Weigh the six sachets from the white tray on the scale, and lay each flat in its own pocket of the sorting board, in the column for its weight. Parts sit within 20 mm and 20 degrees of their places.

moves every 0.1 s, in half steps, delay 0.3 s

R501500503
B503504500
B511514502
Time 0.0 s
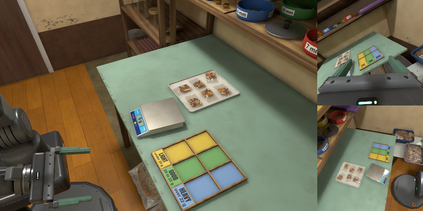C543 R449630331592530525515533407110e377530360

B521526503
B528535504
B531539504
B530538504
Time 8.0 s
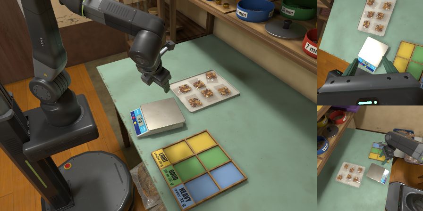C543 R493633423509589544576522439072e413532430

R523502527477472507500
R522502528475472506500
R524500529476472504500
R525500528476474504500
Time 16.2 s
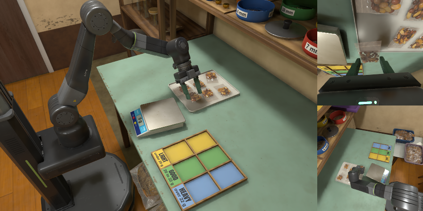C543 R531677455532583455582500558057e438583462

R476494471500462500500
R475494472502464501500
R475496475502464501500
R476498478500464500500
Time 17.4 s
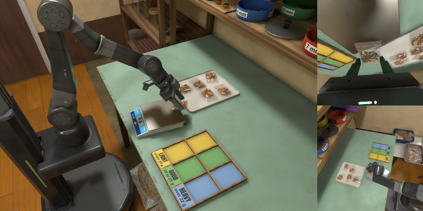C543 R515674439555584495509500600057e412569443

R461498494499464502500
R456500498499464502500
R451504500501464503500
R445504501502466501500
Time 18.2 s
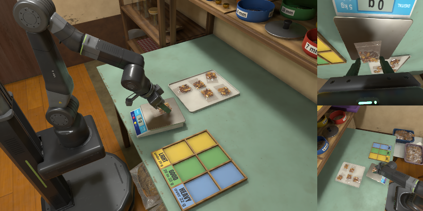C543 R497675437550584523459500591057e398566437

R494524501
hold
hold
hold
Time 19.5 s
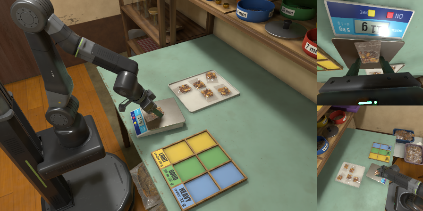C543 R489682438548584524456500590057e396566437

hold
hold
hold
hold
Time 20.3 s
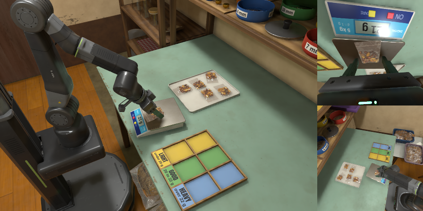C543 R489682438548584523456500590070e396566437

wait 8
R499498502501500498484
hold
R500500500
hold
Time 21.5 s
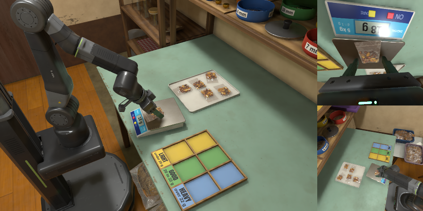C543 R489682438548584523456500590070e396566437

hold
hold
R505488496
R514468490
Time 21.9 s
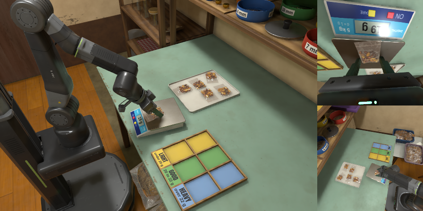C543 R489682438549584524456500590057e396566437

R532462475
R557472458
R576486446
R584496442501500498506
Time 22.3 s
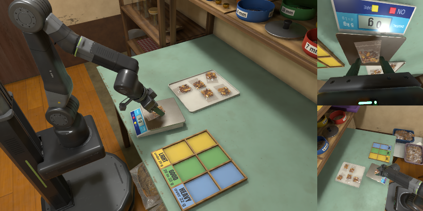C543 R492677436549584524456500590057e395566437

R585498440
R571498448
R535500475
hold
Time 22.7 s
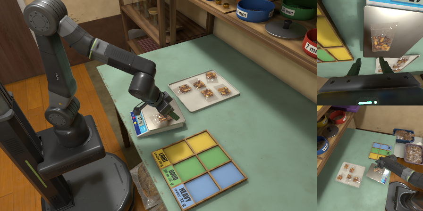C543 R509675424549584524456500590054e407568434

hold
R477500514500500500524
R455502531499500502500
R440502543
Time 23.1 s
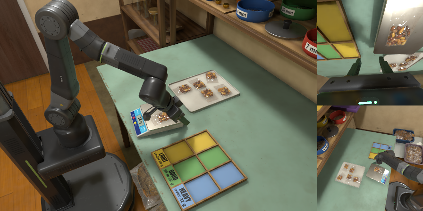C543 R516675419549584524456500590054e416571431

R434506546499502502500
R438514542
R450518535
R470524521
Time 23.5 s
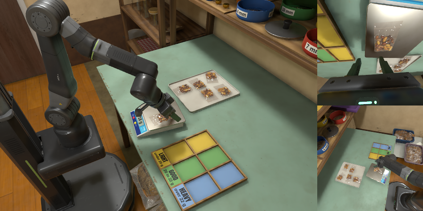C543 R506676426549584524456500590058e409569434

R487524509
R496516502
hold
hold
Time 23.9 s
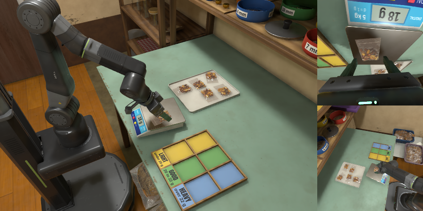C543 R497680432548584523457500590078e402567436

hold
R500500500500500500476
hold
hold
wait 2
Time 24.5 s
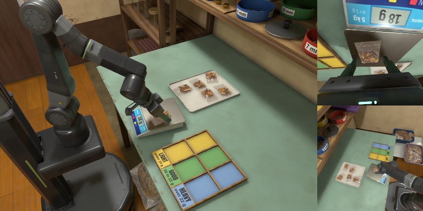C543 R497682432548584523456500590078e403567436

hold
R504488498
R514468490
R535462475
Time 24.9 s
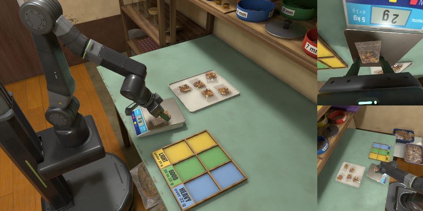C543 R497682432548584523456500590057e403567436

R561472456501500498500
R580486444
R586494438499500497500
R586498438
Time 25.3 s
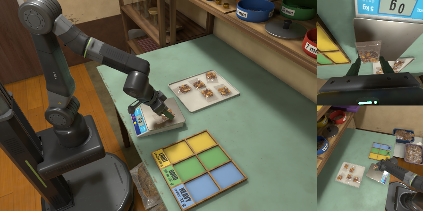C543 R502676428548584523456500590057e403567435

R586500438500502496500
R581510442
R572522449
R553534460501500498500
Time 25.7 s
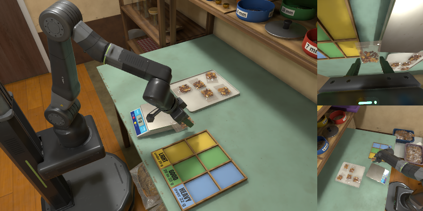C543 R522675414549584524456500590057e419572430

R529546476
R513546491
R503536499
R497520501
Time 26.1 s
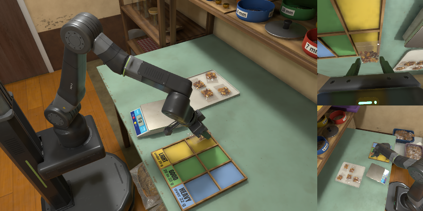C543 R536681403550583525457500590057e435579423

R497508501
R497500501
hold
hold
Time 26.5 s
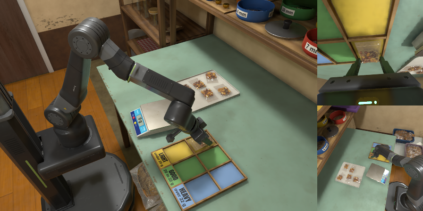C543 R537688403551583524457500590057e440583421

hold
hold
R496496502
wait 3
R497498501500500500515
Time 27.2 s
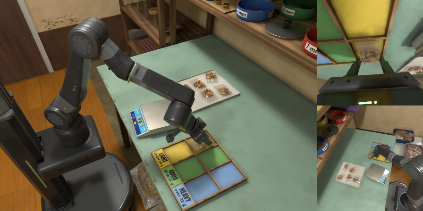C543 R537688403551583524457500590057e440583421

hold
hold
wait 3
R499486502
R498462503
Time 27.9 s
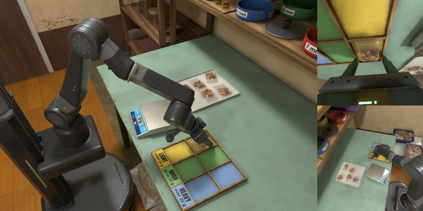C543 R537688403550583524457500590072e440582421

R495446523
R490444550
R485454576
R483470591
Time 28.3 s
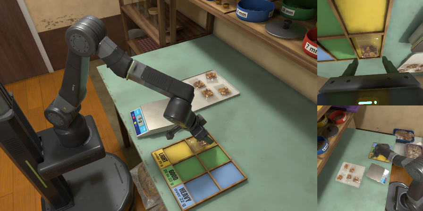C543 R537683404551583524457500590072e438581422

R483486598
R482494600
R482498600
R482498600500500500500
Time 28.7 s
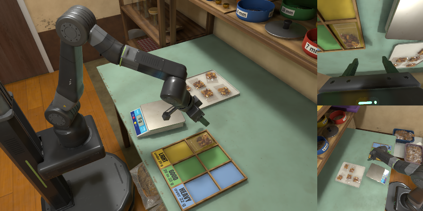C543 R534675421551583524457500590072e430576430

R482498600
R482498600500502500500
R482498600
R482498600
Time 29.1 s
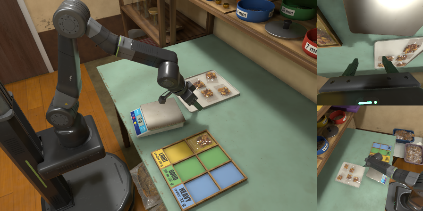C543 R530674443550583524457500590072e425573439

R483500598
R483502595
R483502586
R487504577
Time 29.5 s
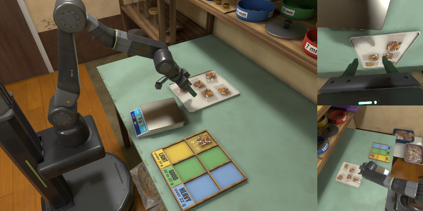C543 R527674465550583523458500591072e421573446

R490510560
R491518541
R493514522
R497506508
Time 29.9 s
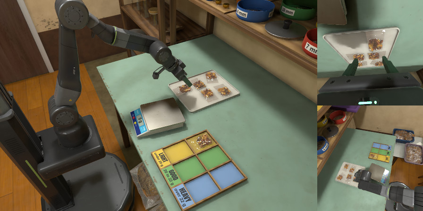C543 R524676484551583523458500591072e421573453

hold
hold
hold
hold
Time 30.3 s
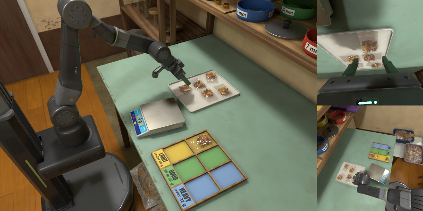C543 R523678488550583523458500591072e422574456

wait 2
R498500496
hold
R498498499
hold
R500500500
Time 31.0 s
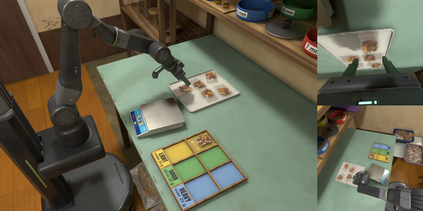C543 R523678488550583523458500591072e422574456

R505516503
R510534506500498500500
R508542505
R504542500
R500534500
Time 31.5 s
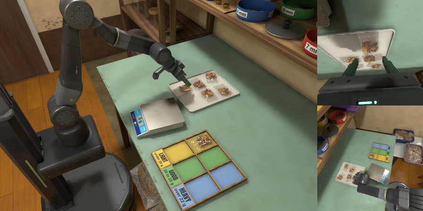C543 R524681488550583523458500591072e423575457

R498524499
R497510501
hold
R498500499
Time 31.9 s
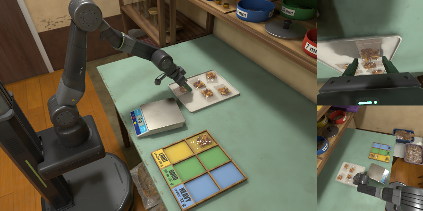C543 R526690489550583524457500590072e429578460

hold
hold
hold
R498498499500500500482
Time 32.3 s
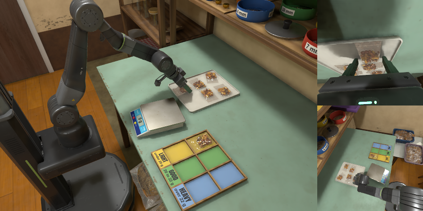C543 R526691489550583524457500590072e430579460

hold
hold
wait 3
R497484501
R498462499
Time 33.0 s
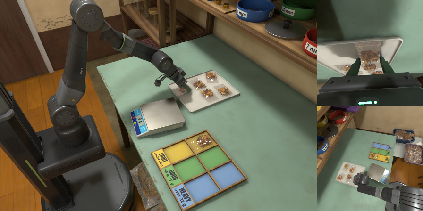C543 R526691489550583524457500590057e430579460

R492440490
R480428471
R465436450
R453458432
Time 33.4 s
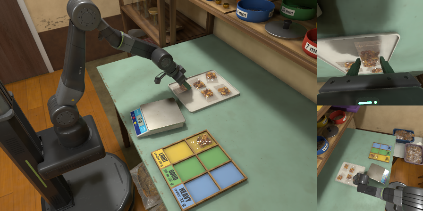C543 R525685489550583524457500590057e428577459

R446480421499500502500
R443492417
R443498417
R442500416499500502500
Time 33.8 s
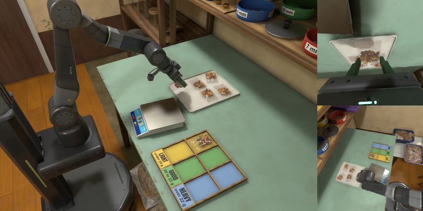C543 R517674477550583524457500590057e415571451

R442500416
R442500416498502503500
R446502421
R451506427
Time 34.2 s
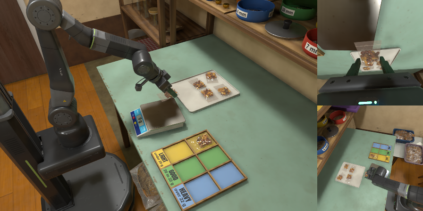C543 R504673458550583524457500590057e404567442

R460514439
R469524455
R480528471
R491528487
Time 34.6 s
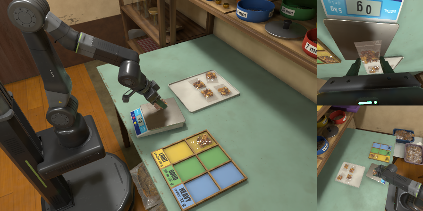C543 R493674441549584523457500590057e394566438

R497520498
R500510500
hold
hold
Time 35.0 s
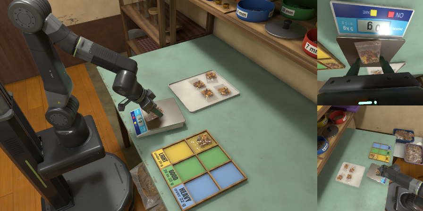C543 R490680436549584523457500591057e395566437

hold
hold
hold
R499500502
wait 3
R499500502500500500514
R499500502500500500513
hold
R500498500
hold
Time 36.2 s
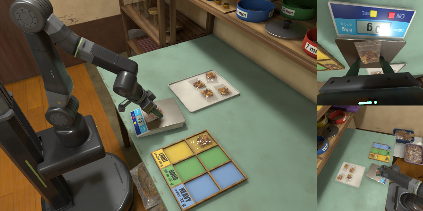C543 R489681436549584523458500591057e396566437

hold
R500500500
R500502500
R500504500
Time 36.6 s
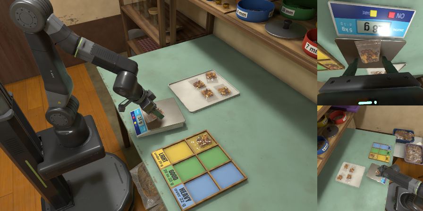C543 R490681436549584523458500591070e396566437

hold
hold
hold
hold
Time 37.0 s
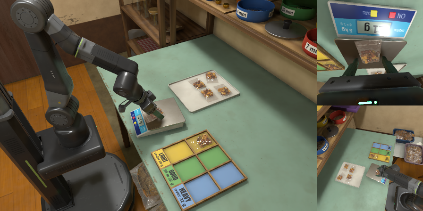C543 R490682436549584523457500590070e396566437

hold
hold
hold
hold
hold
R499498502500500500484
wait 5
R504488493
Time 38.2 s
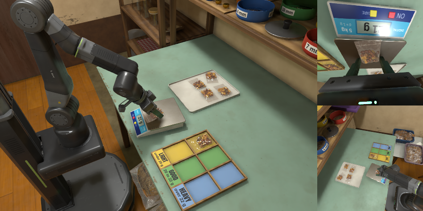C543 R490682436549584523458500591057e396566437

R514468485
R534462469
R559474447
R576488432501500498500
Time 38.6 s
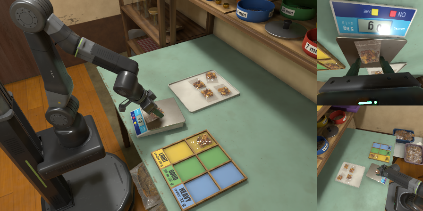C543 R490680435548584523458500591057e396566437

R580496425
R580498425499500497500
R582498426499500497500
R580498425
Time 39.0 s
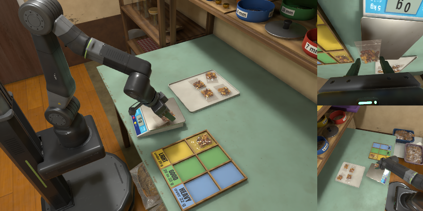C543 R504675423549584524457499590057e404567435

R580498425499500497500
R579500427500500496500
R579500427
R575506429
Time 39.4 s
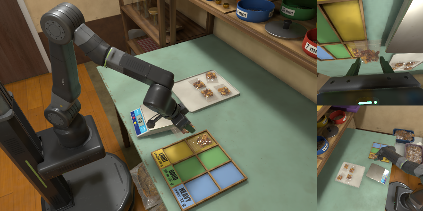C543 R522675406549584524457500590057e421573427

R568518437
R554534451
R533546471
R513546487
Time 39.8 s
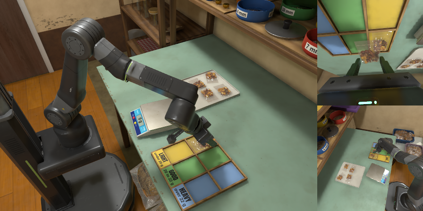C543 R540676390550583524457500590057e437581418

R502536497
R497522501
R497510501
R497500501
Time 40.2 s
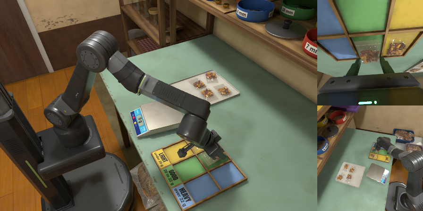C543 R547686384551583524457500590057e447589412

R497498501501500498500
hold
hold
R498496503500500500515
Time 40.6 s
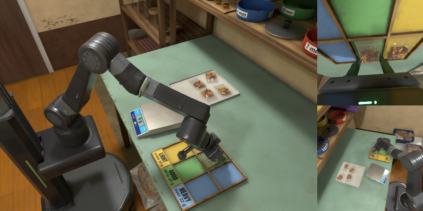C543 R547688384551583524457500590057e449590412

hold
R497498501
hold
R499484502
R502456508
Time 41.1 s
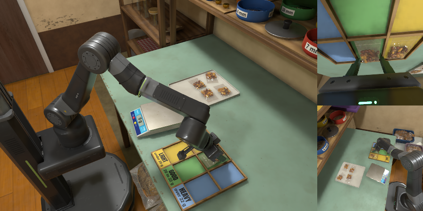C543 R547688384551582524457500590070e448590412

R508442529500506500500
R519448559500516500500
R528462579500526500500
R529476582500534500500
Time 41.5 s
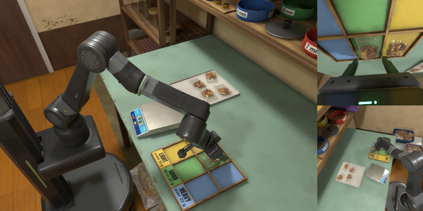C543 R547684385551582525457500590072e447589413

R523490576500538500500
R520494569498538499500
R518496566498538499500
R514496563501536498500
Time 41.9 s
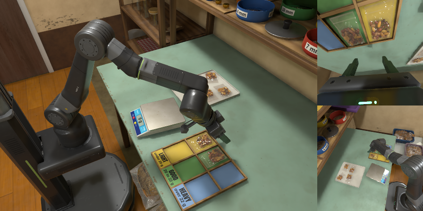C543 R553676400554583515474500597072e444585424

R510498559501536498500
R507498556500536500500
R506498558500536500500
R506498558501538498500
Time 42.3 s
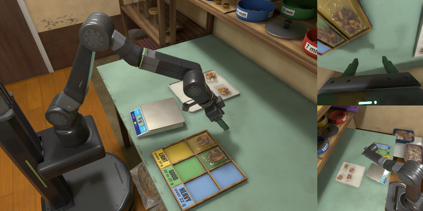C543 R557675415557582498503500600072e444584435

R503498556501538498500
R500498557501538498500
R499498558500538500500
R496498559500538500500
